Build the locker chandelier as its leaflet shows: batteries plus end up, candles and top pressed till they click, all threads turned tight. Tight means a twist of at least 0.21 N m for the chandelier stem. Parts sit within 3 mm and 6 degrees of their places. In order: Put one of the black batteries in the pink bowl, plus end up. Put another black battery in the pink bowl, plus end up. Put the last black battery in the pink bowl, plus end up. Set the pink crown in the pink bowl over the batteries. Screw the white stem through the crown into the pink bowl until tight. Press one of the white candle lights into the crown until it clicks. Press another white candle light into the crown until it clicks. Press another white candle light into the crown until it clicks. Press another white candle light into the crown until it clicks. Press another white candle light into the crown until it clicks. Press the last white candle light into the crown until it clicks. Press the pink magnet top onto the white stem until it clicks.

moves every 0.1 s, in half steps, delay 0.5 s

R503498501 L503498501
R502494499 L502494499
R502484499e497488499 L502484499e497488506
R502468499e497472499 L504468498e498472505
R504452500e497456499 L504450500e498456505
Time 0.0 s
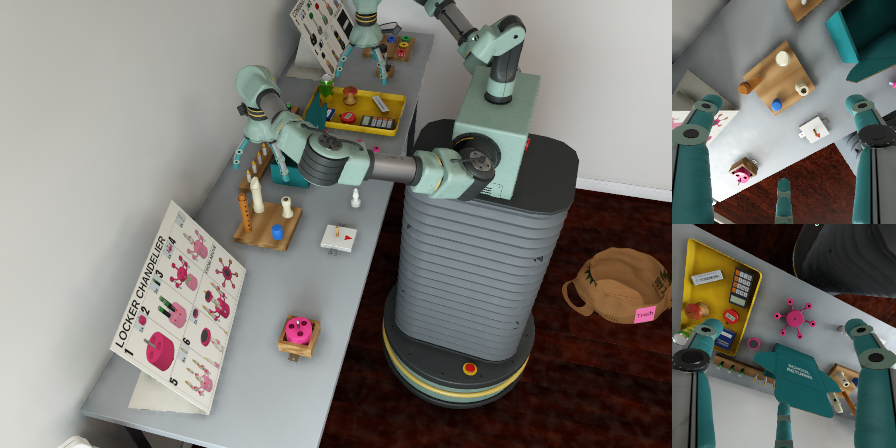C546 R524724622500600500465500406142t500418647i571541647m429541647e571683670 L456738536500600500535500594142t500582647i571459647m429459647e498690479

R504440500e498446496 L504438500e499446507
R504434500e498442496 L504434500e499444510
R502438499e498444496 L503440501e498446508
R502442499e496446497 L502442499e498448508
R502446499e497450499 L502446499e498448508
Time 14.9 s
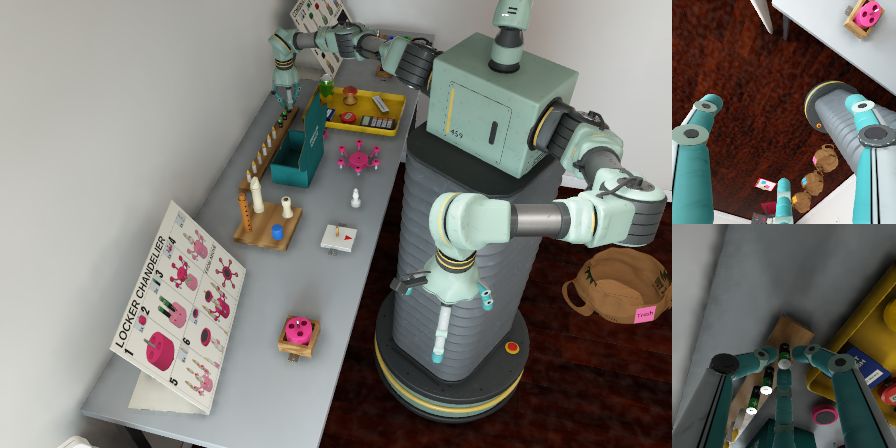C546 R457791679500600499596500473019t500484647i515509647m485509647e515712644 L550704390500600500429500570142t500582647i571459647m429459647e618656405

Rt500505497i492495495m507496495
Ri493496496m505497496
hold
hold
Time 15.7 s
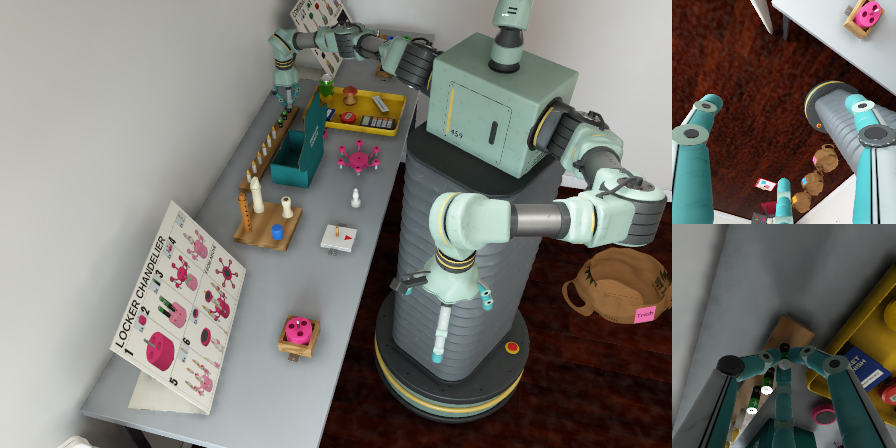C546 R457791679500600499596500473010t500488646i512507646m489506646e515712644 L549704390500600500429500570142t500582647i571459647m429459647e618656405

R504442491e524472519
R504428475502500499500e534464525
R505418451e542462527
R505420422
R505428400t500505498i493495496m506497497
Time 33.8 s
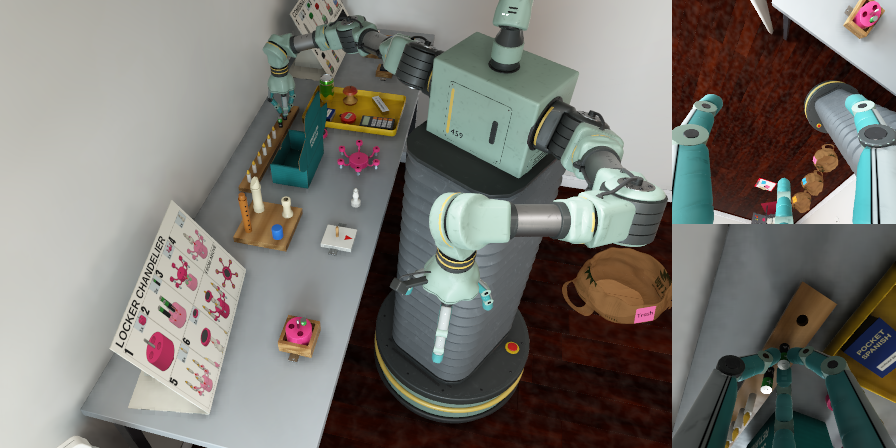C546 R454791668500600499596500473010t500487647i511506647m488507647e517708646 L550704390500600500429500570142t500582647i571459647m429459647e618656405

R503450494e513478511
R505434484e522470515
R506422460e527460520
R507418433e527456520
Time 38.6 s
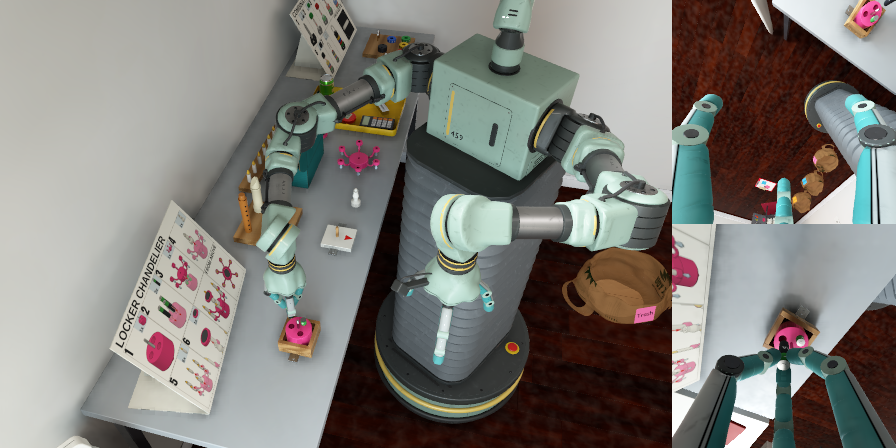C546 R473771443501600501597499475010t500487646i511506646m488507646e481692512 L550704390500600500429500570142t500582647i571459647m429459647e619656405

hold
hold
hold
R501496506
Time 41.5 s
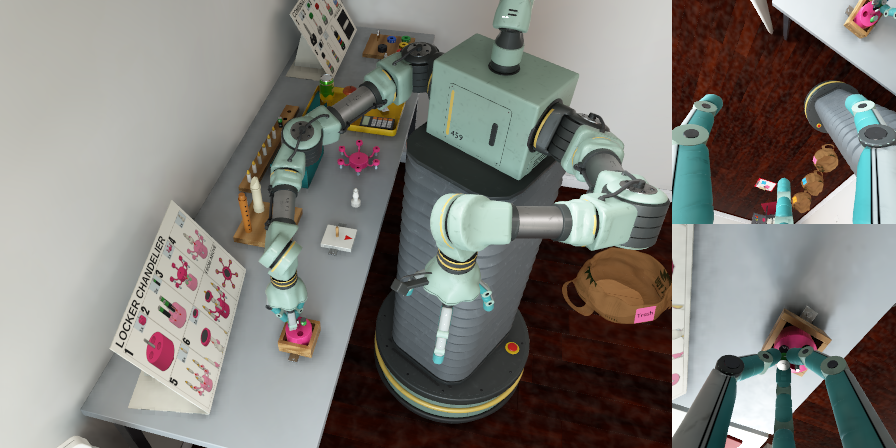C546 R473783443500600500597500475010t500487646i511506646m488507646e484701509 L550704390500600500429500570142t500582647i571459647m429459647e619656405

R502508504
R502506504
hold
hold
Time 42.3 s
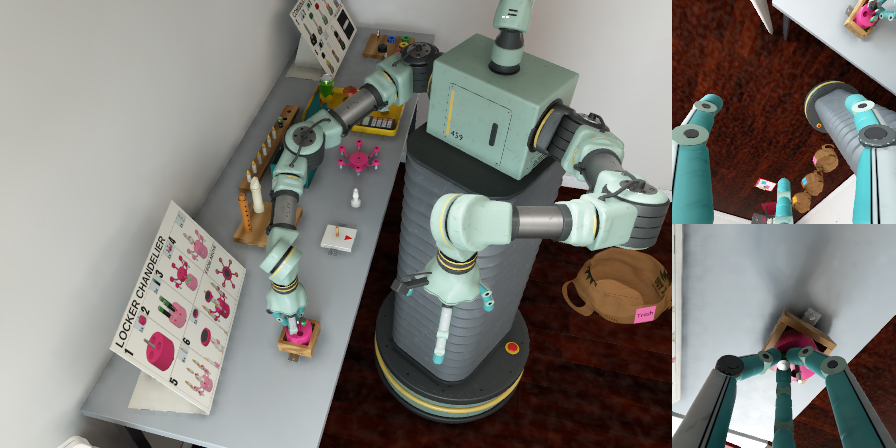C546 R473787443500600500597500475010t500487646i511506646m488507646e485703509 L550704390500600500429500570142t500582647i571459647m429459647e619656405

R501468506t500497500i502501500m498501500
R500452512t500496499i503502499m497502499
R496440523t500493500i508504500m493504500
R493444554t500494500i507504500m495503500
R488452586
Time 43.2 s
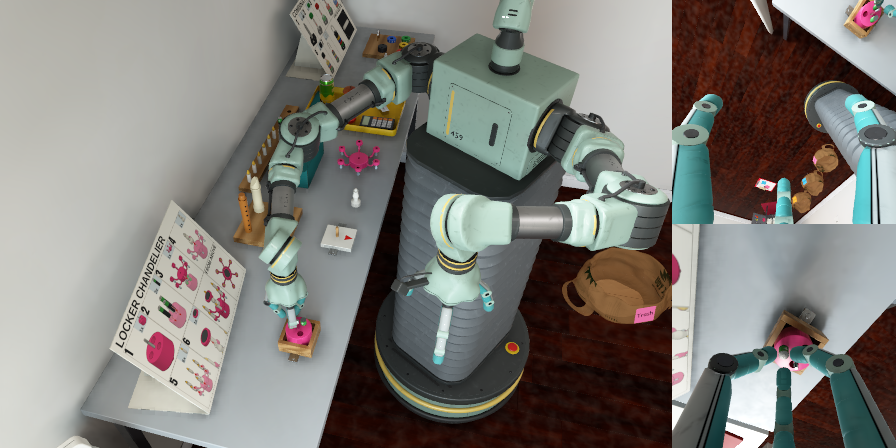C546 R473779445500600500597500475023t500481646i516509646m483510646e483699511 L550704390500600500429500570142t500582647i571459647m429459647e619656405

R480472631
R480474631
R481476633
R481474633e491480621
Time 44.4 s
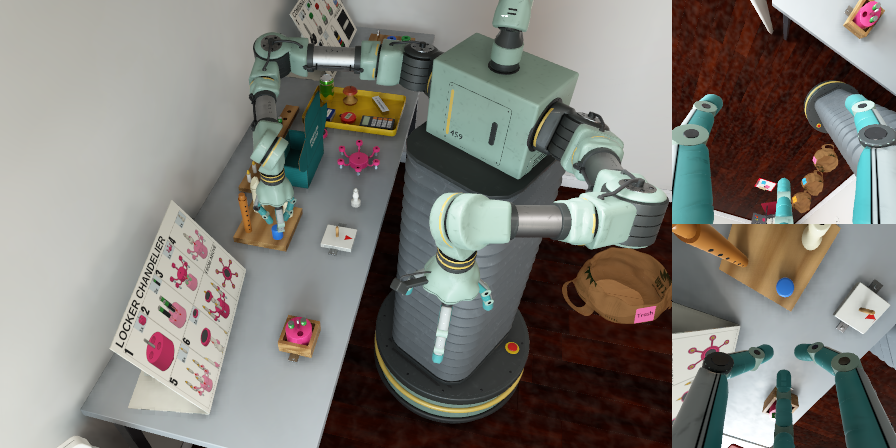C546 R463764509499600500597501475028t500478646i520511647m481511646e465683574 L550704390500600500429500570142t500582647i571459647m429459647e619656405

R485490631
R488498632
R490506633502502499500
R492512632
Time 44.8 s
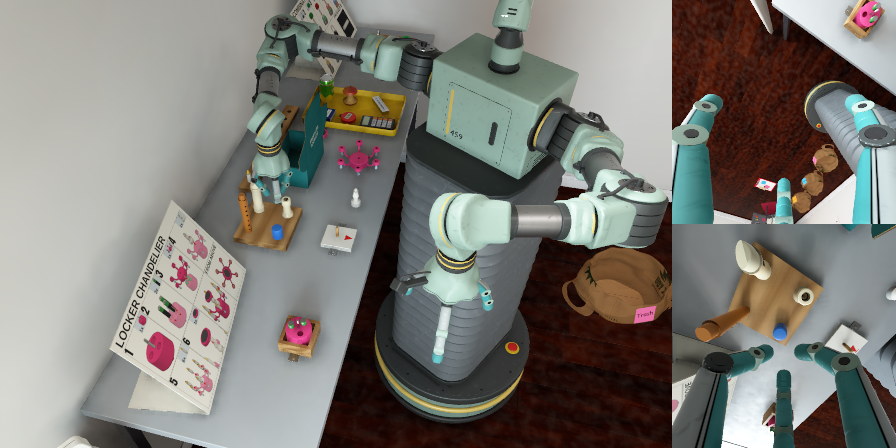C546 R460760532499600500597501475029t500478646i520511647m481511646e470683597 L550704390500600500429500570142t500582647i571459647m429459647e618656405

R494516631
R494518631e579538573
R496518630
R496518630
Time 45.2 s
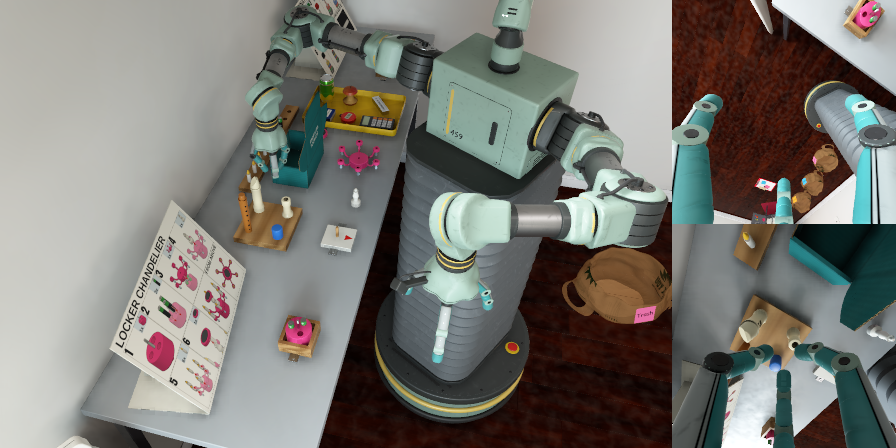C546 R457759555499600500597500475029t500478646i520511647m481511646e481687618 L550704390500600500429500570142t500582647i571459647m429459647e618656405

R497520632
R495520633
R495520633e563512536
R496520630
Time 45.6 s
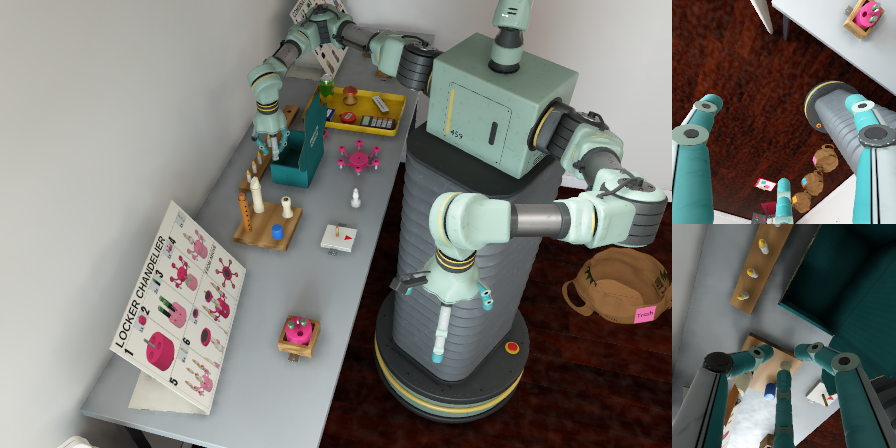C546 R455763581500600500597500474029t500478646i520511647m481511646e499695637 L550704390500600500429500570142t500582647i571459647m429459647e618656405

R496520630
R496522630
R496522630e530506513
R496524630e523512508
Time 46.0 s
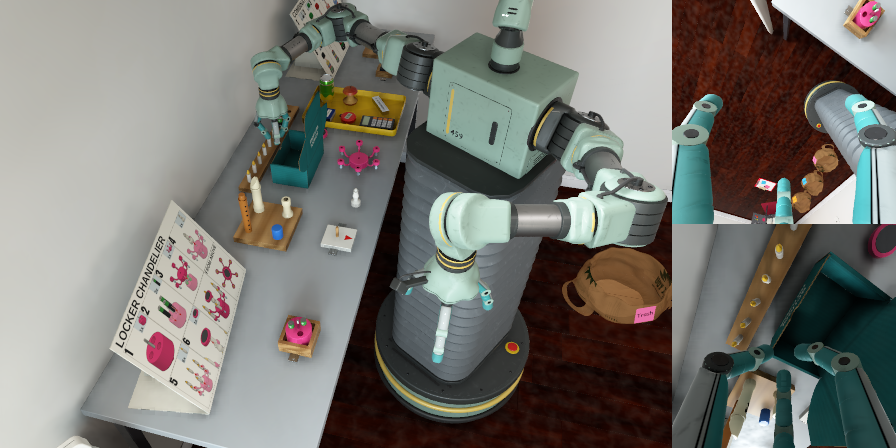C546 R454767602500600500597500474029t500478646i520511647m481511646e508697643 L550704390500600500429500570142t500582647i571459647m429459647e618656405

R495524625
R496524618
R496524602
R498522585
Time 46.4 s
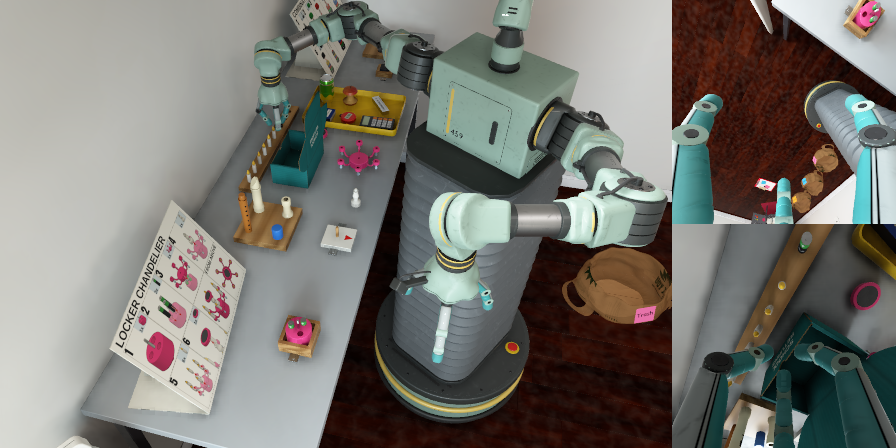C546 R453771624500600500597500474029t500478646i520511647m481511646e517698648 L550704390500600500429500570142t500582647i571459647m429459647e618656405

R499518560
R501514540
R502508520
hold
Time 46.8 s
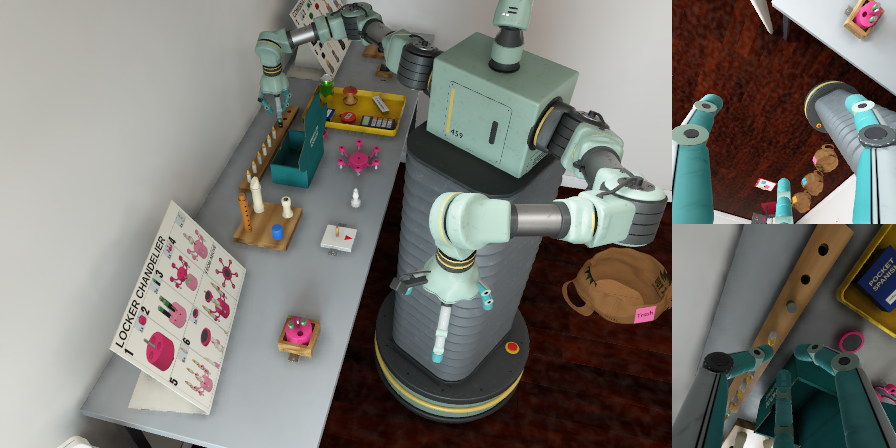C546 R452776646500600500597500474029t500478646i520511647m481511646e520700649 L550704390500600500429500570142t500582647i571459647m429459647e618656405

hold
hold
hold
hold
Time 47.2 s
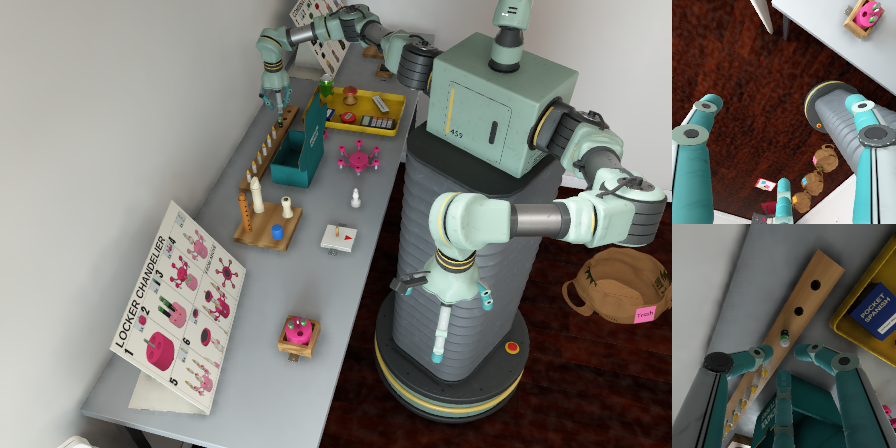C546 R451779657500600500597500474029t500478646i520511647m481511646e519701648 L549704390500600500429500570142t500582647i571459647m429459647e618656405

R504498498
hold
hold
R504496498
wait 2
R503508501
R503522501500502500500
R500538500e490528490
R500548500
R502546499
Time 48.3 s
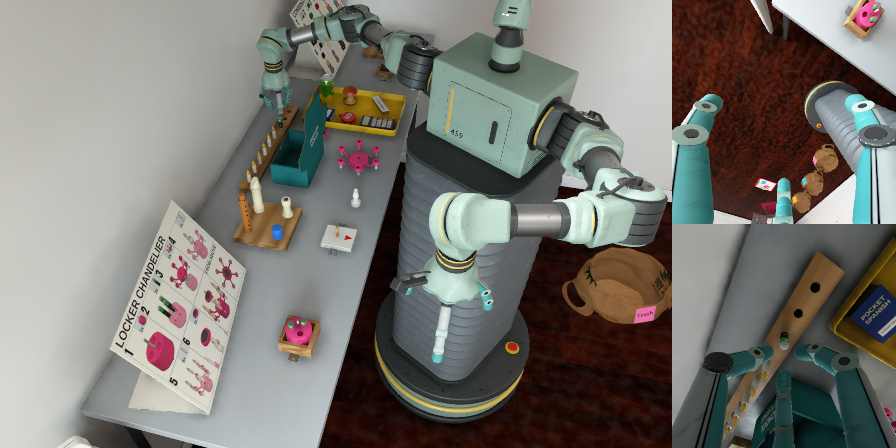C546 R451780657500600500597500474029t500478646i520511647m481511646e519701648 L550704390500600500429500570142t500582647i571459647m429459647e618656405

R503536501
hold
R503506501
hold
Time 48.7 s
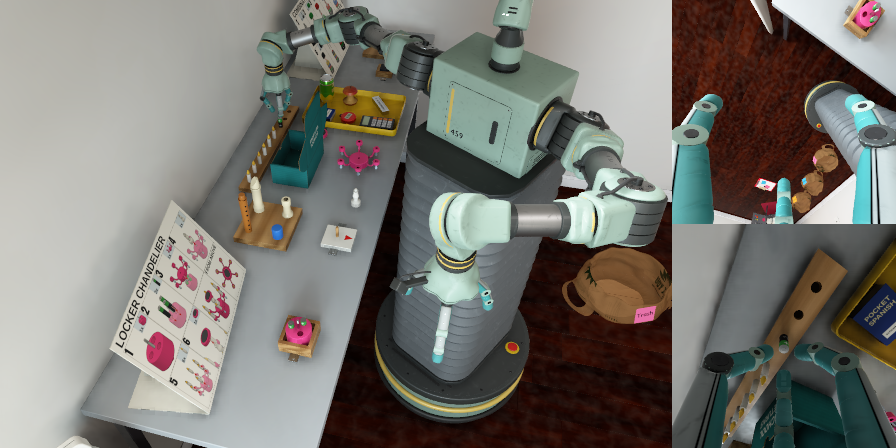C546 R451784657500600500596500473029t500478646i520511647m481511646e518703647 L550704390500600500429500570142t500582647i571459647m429459647e618656405

hold
hold
Rt500504500i496498500m504498500
hold
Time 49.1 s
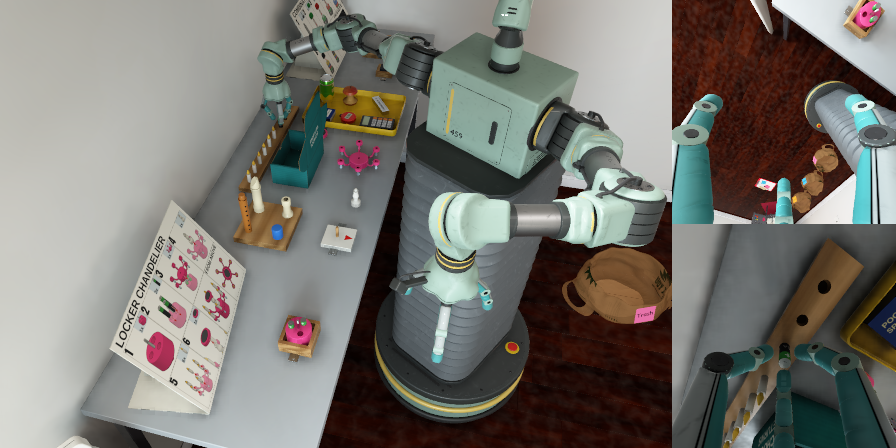C546 R451791657500600500596500473029t500478646i520511647m481511646e517707646 L549704390500600500429500570142t500582647i571459647m429459647e618656405

Rt500504500i496498500
Rt500504500i496498500m504498500
Rt500504500i496498500m504498500
Rt500504500i496498500m504498500
Rt500504500i495497500m504498500
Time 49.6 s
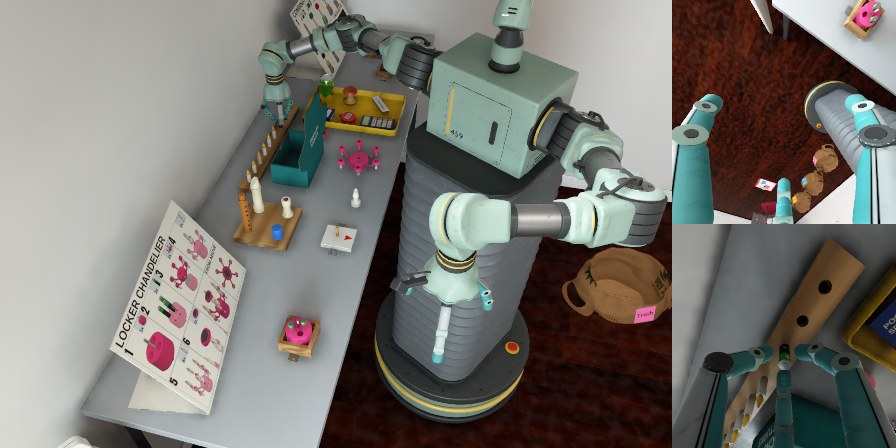C546 R451791657500600500596500473027t500478646i519511647m481511646e516707646 L550704390500600500429500570142t500582647i571459647m429459647e618656405

Rt500504500i495497500m504498500
Rt500501500i499499499m501500499
Rt500502499i495497497m505497497
Rt500506497i491495494m509495495
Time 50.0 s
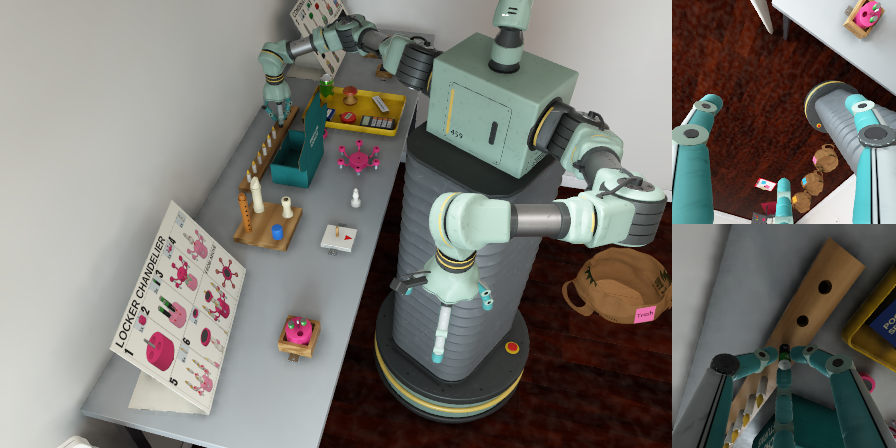C546 R451791657500600500596500473016t500484646i514508647m486508646e517707646 L550704390500600500429500570142t500582647i571459647m429459647e618656405

hold
hold
Ri492496496
R504490498
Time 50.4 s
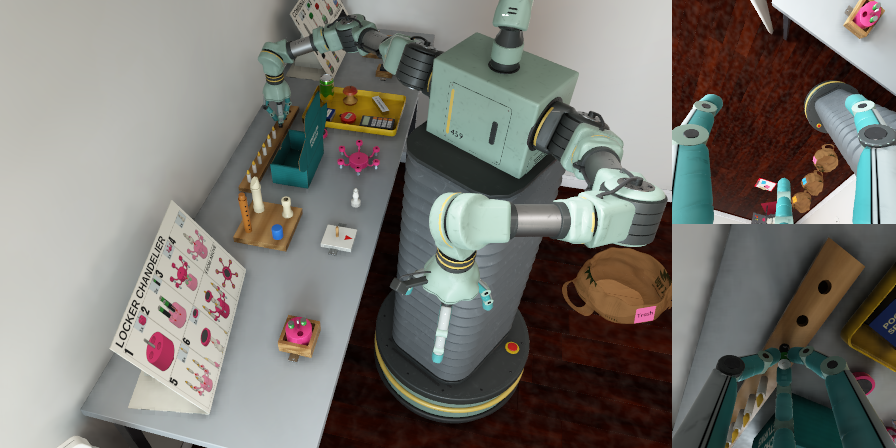C546 R451791657500600500596500473011t500487647i512507648m488507647e517707646 L550704390500600500429500570142t500582647i571459647m429459647e618656405

R504478500
R504462498
R503444494498500501500
R504430475498492501500
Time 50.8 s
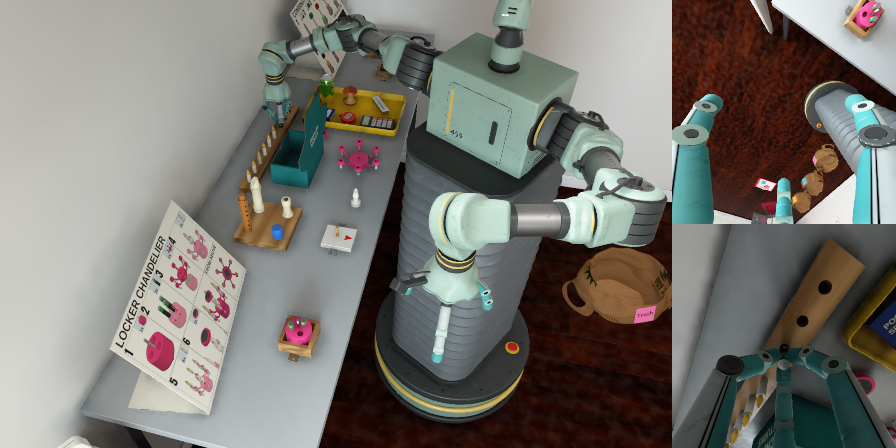C546 R451791657500600500596500473010t500487646i511506646m489506646e517707646 L549704390500600500429500570142t500582647i571459647m429459647e618656405

R507420451498480501500e515460515
R506422424500466500500e513464511
R508430402500460500500e508470507
R507444387500456500500e496478500
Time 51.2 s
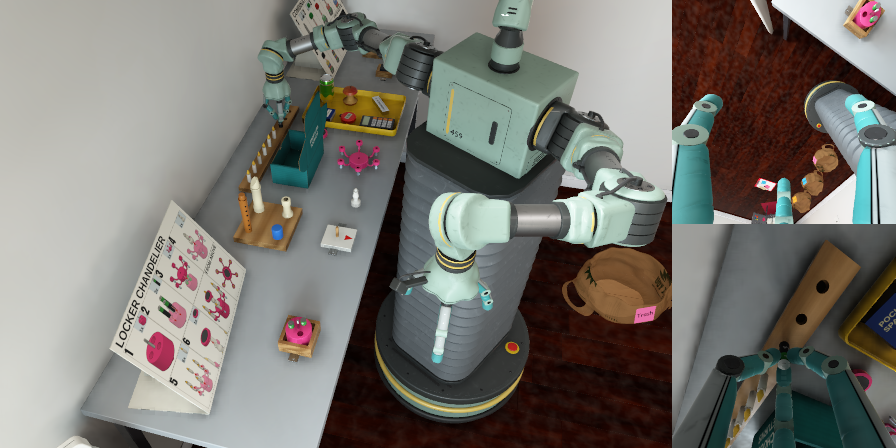C546 R451787657500600500596500473010t500487646i511506646m489506646e518704647 L549704390500600500429500570142t500582647i571459647m429459647e618656405

R507456378499456498500
R506466376499456498500
R506472374499456498500
R508474373500456500500
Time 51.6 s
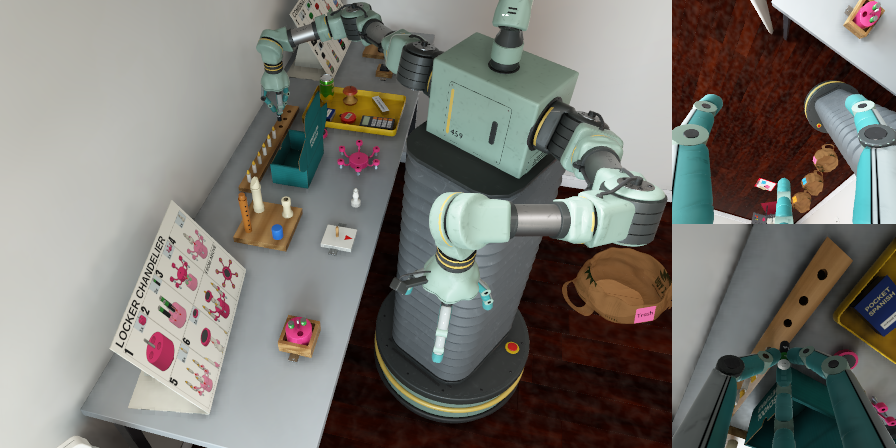C546 R452776650499600500598501483010t500487646i511506646m489506646e521699649 L550704390500600500429500570142t500582647i571459647m429459647e618656405

R508476373500456500500e454492477
R510476372498456501500e445496471
R508476373497456499500e441496466
R510476372497456499500e435490460
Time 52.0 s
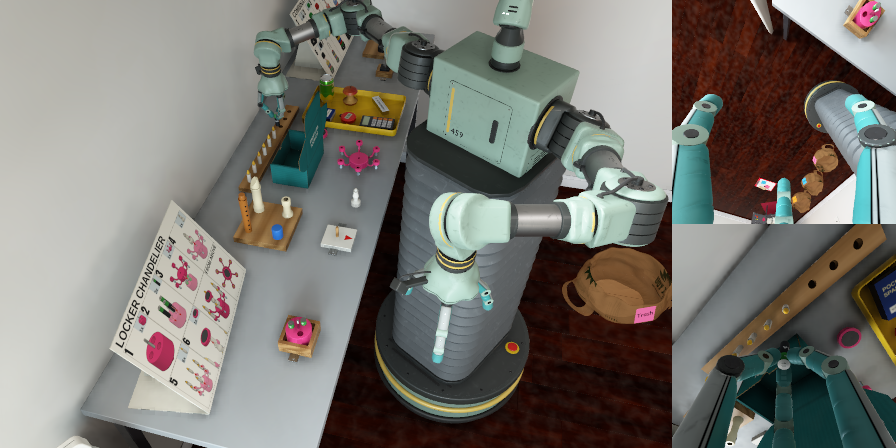C546 R452768629500600500600500509010t500487646i511506646m489506646e519695649 L550704390500600500429500570142t500582647i571459647m429459647e618655404

R511476373499456498500e429488452
R513474372500454500500
R514472374500454500500
R514472374500456500500
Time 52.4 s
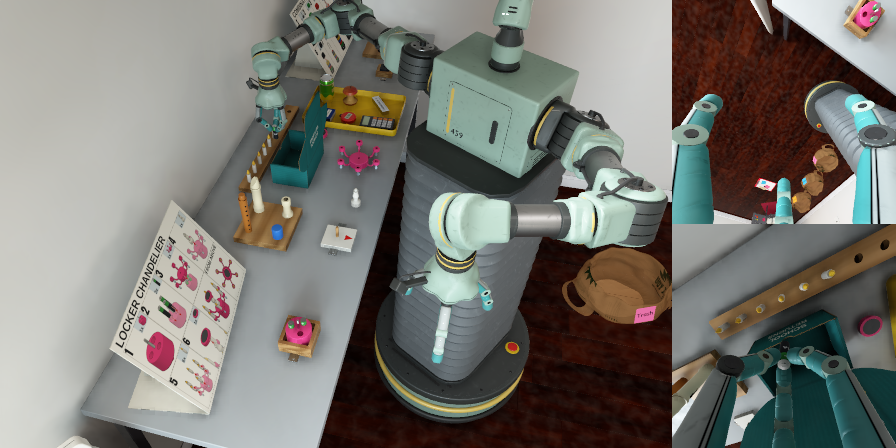C546 R453764604500600500592500538010t500487646i511506646m489506646e509693644 L550704390500600500429500570142t500582647i571459647m429459647e618656405

R511474373498456501500
R511478373498456501500
R508482373500456500500
R504488373500456500500
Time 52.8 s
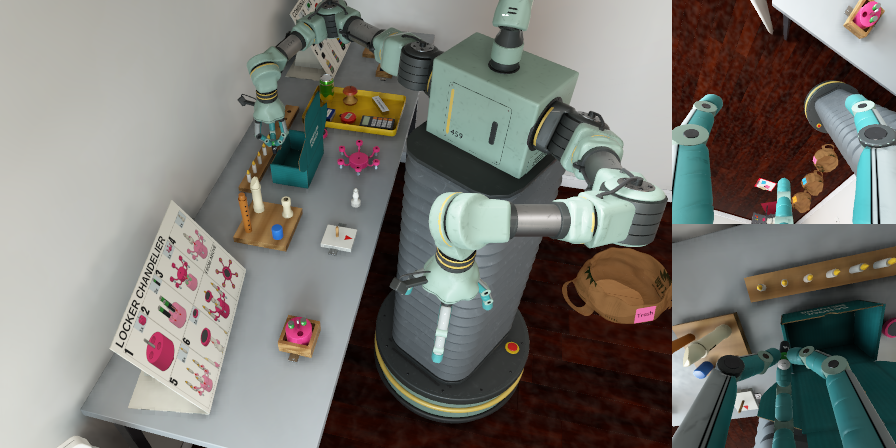C546 R454761584500600500581500559010t500487646i511506646m489506646e500691638 L549704390500600500429500570142t500582647i571459647m429459647e618656405

R498494371500456500500e429484386
R494504371497456499500e436486382
R490512373498456501500e443488374
R485520376500456500500
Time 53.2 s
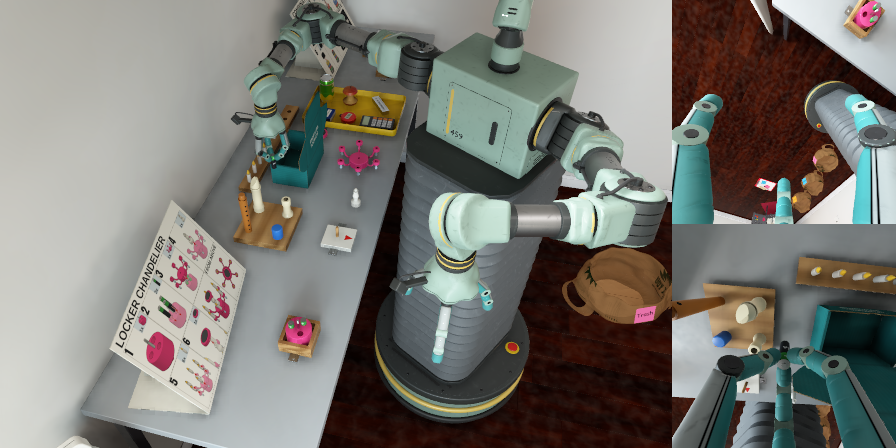C546 R456757562500600500562500579010t500487646i511506646m489506646e487689626 L549704390500600500429500570142t500582647i571459647m429459647e618656405

R480526379500456500500
R475530379498456501500
R474538382498456501500
R472540386498456501500
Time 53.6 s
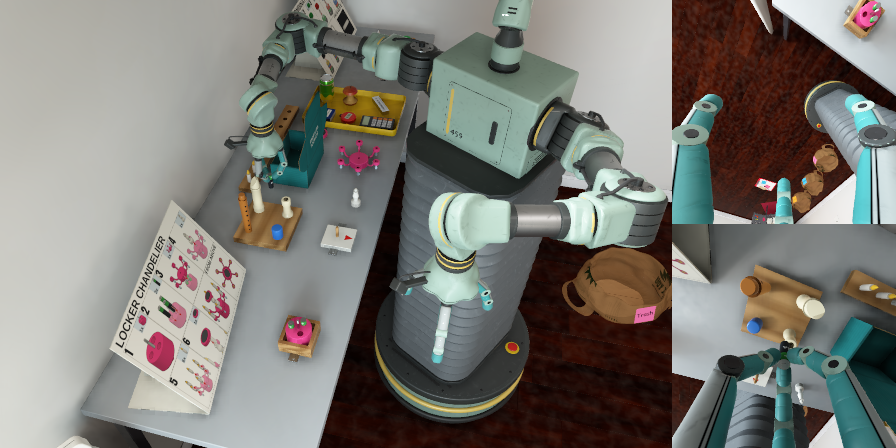C546 R455756537501600500535500593010t500487646i511506646m489506646e472686602 L549704390500600500429500570142t500582647i571459647m429459647e618655404

R473544392498458501500
R475544404498464501500t500506496i492497496m507496496
R479542420498472501500
R484536441498482501500
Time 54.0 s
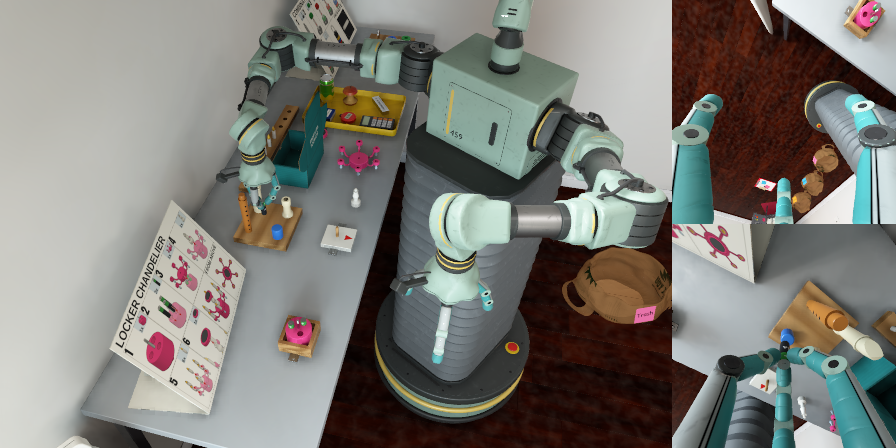C546 R451762515501600500509500600010t500487646i511506646m489506646e465687580 L550704390500600500429500570142t500582647i571459647m429459647e618656405

R489528463
R494520481
hold
R502502499
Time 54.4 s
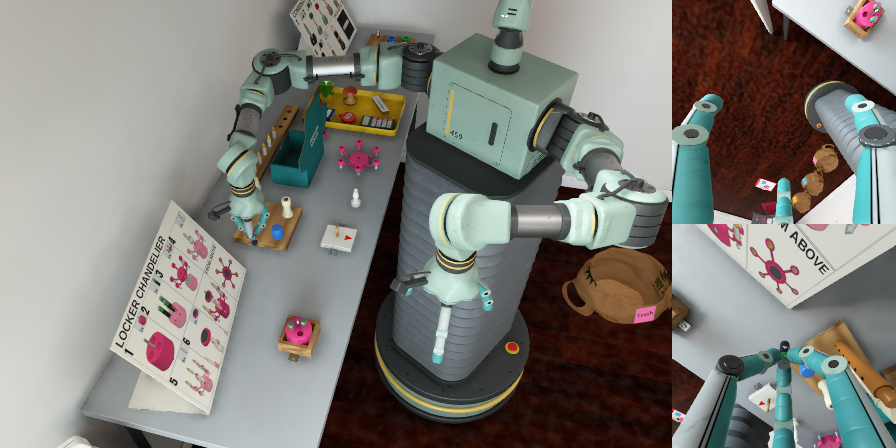C546 R446769499501600500487500599010t500487646i511506646m489506646e464690564 L550704390500600500429500570142t500582647i571459647m429459647e618656405

R503498501499500503500
hold
hold
hold
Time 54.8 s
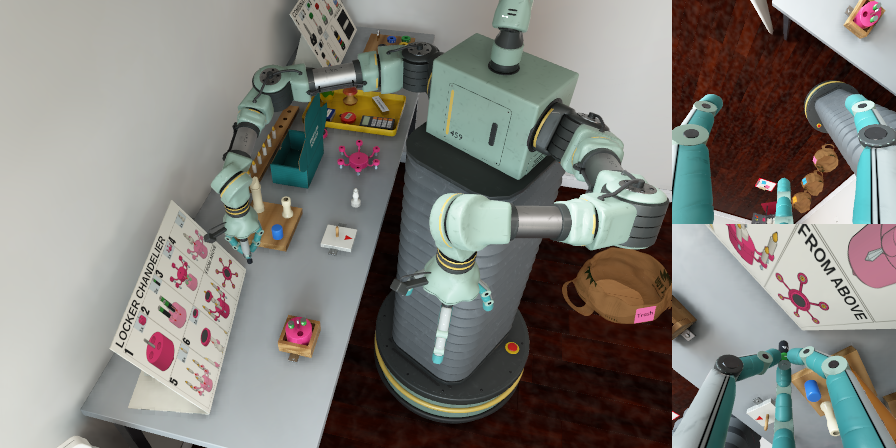C546 R443775490501600500479500598010t500488645i511507646m488506646e465694554 L550704390500600500429500570142t500582647i571459647m429459647e619656405

hold
hold
R502496504
hold
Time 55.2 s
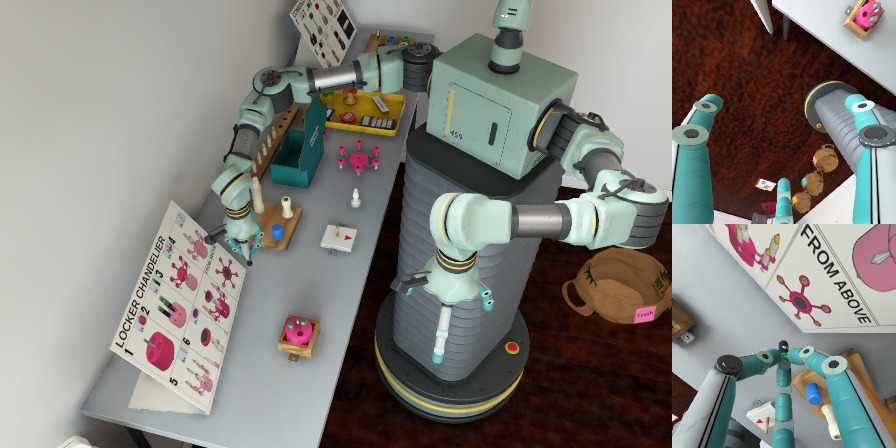C546 R443776490500600500479500598010t500488645i511507646m488506646e465694554 L550704390500600500429500570142t500582647i571459647m429459647e619656405

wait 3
B500508498
B501521493
Rt500505498i493495496m508496496 B502536487
B503547484
B503555482
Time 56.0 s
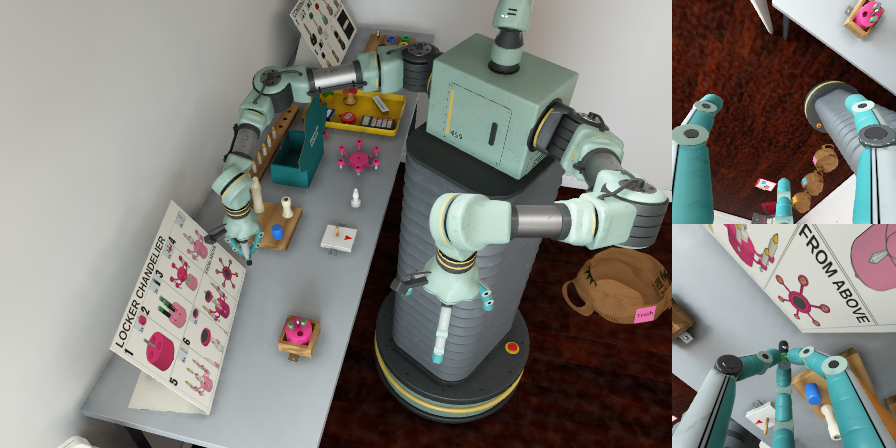C546 R443775490500600500479500598010t500488645i511507646m488506646e465694554 L550704390500600500429500570142t500582647i571459647m429459647e619656405

B503558481
B503555481
B503548483
R494500510499500498500 B503537487
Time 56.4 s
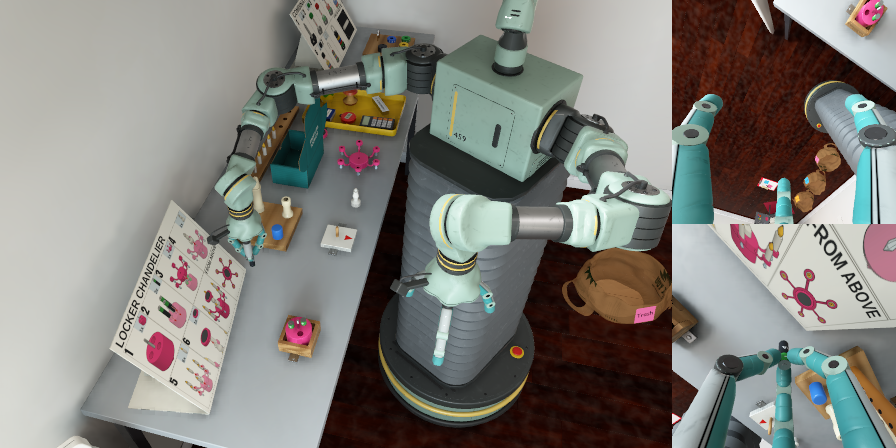C546 R448776487501600499482501598010t500487645i511506646m489506646e474694549 L552704385501600499431501572142t500582647i571459647m429459647e624656395

B502524492
hold
hold
hold
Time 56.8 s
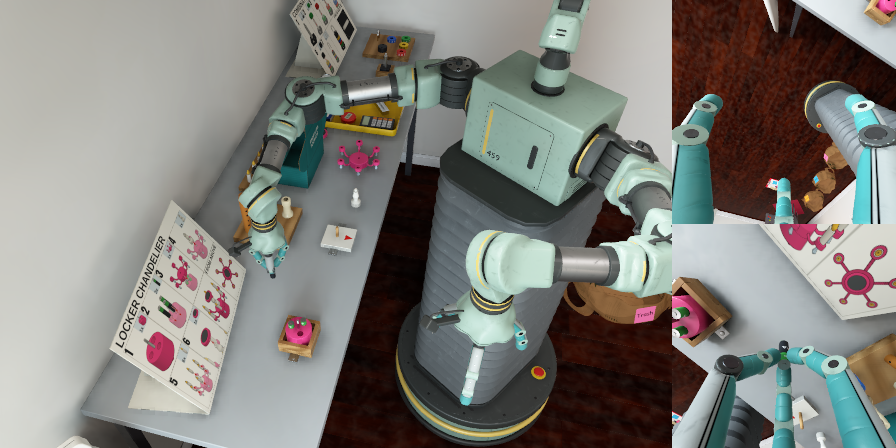C546 R461775477500600500486500599010t500487646i511506646m489506646e487694541 L561704370500600500434500575142t500582647i571459647m429459647e629656381

hold
hold
Ri492497496
hold
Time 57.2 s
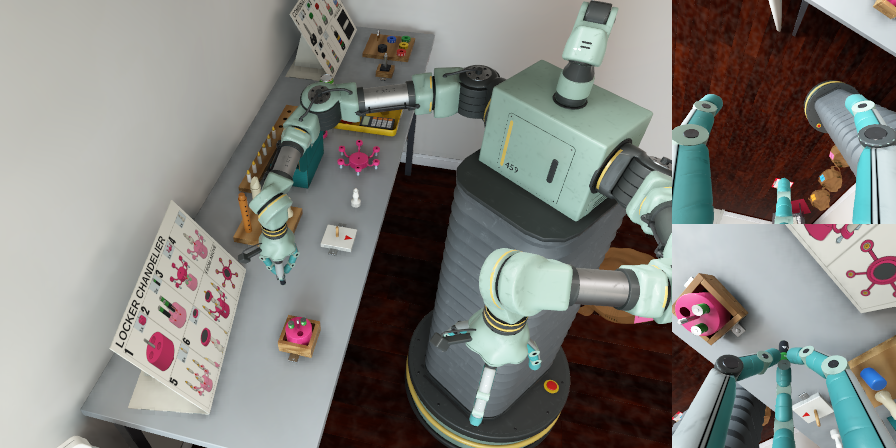C546 R467775473500600500489500599010t500487646i511506646m489506646e494695536 L563704363500600500436500577142t500582647i571459647m429459647e632655372

hold
hold
R502498504
hold
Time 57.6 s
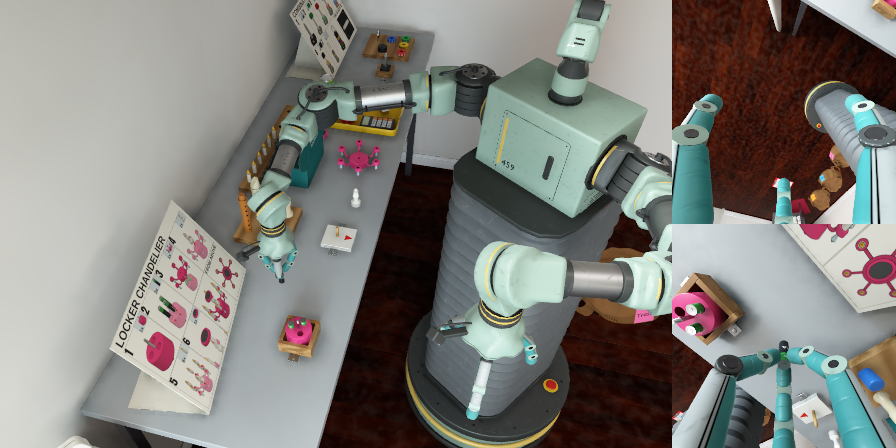C546 R466775475501600499489501599010t500487646i511506646m489506646e494694536 L562704365500600500436500577142t500582647i571459647m429459647e632656372

hold
R504486498
R506474494
R509458484501496502500
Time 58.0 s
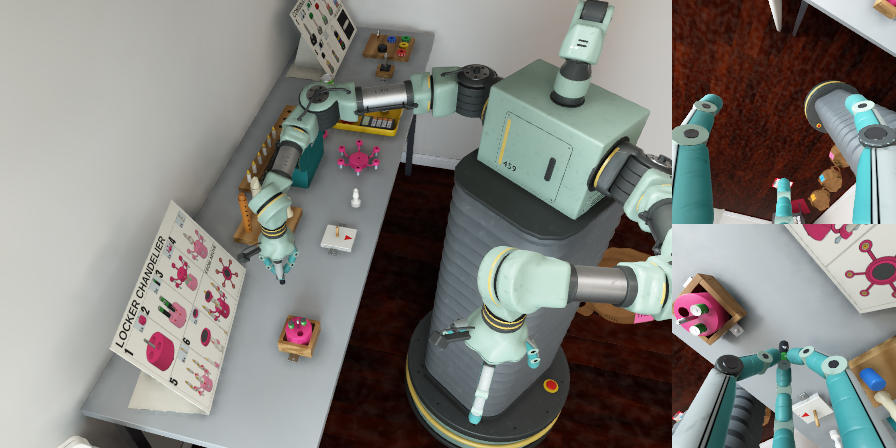C546 R466775474501600500489500599010t500487646i511506646m489506646e494694536 L562704364500600500436500577142t500582647i571459647m429459647e632656372

R515450469501494502500
R520442446501492502500
R529440427500490500500
R535446406500488500500
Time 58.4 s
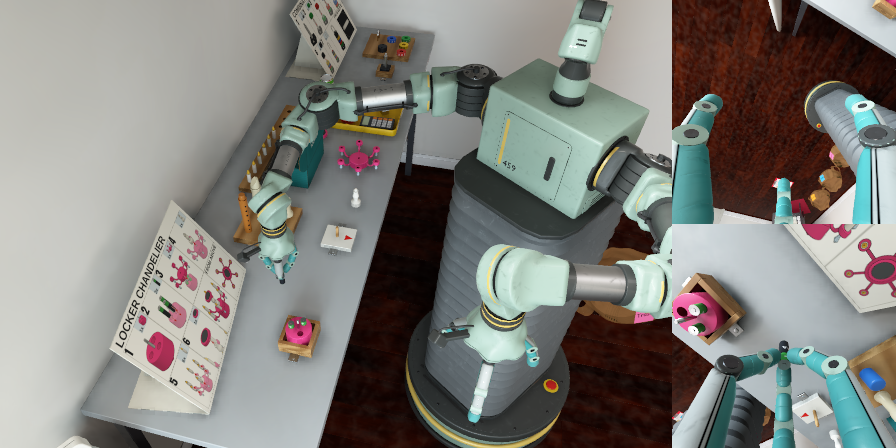C546 R466775474501600500489500599010t500487646i511506646m489506646e494694536 L562704364500600500436500577142t500582647i571459647m429459647e632656372

R540458394500488500500
R540478389500488500500
R539496397500490500500
R534516416500490500500
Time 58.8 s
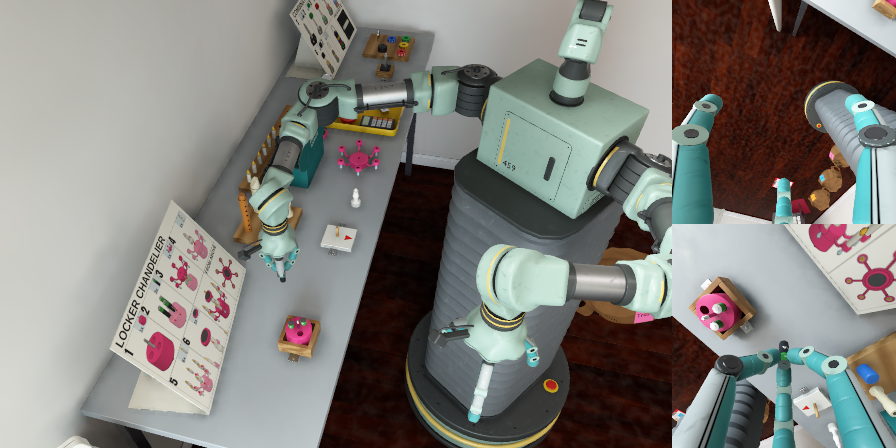C546 R468766467500600500485500599010t500487646i511506646m489506646e494689530 L562704364500600500436500577142t500582647i571459647m429459647e632656372

R525530436498492501500
R516534462
R508530482
R504518495500498500500
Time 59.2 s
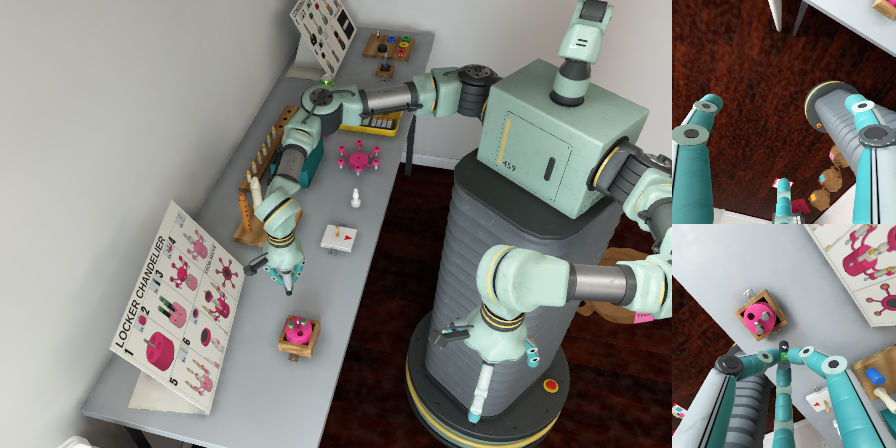C546 R474760451500600500479500598010t500487646i511506646m489506646e496686517 L562704364500600500436500577142t500582647i571459647m429459647e632656372

hold
R502500504
hold
hold
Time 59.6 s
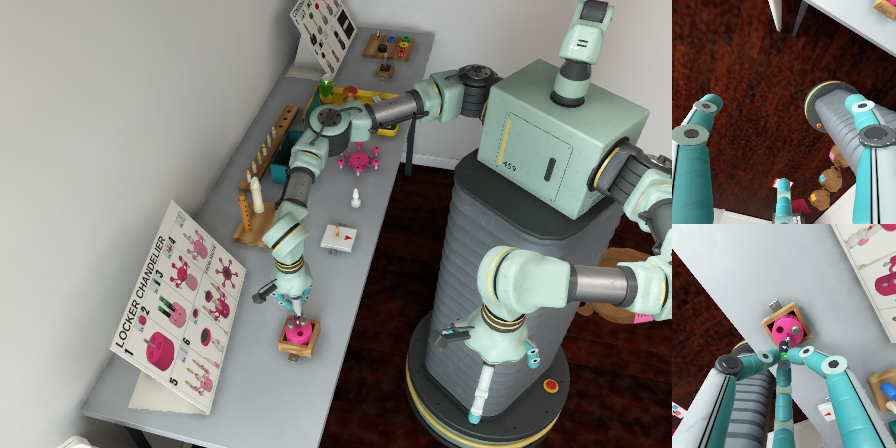C546 R478765438500600500474500597010t500487646i511506646m489506646e500690504 L563704364500600500436500577142t500582647i571459647m429459647e632656372

hold
hold
hold
hold
hold
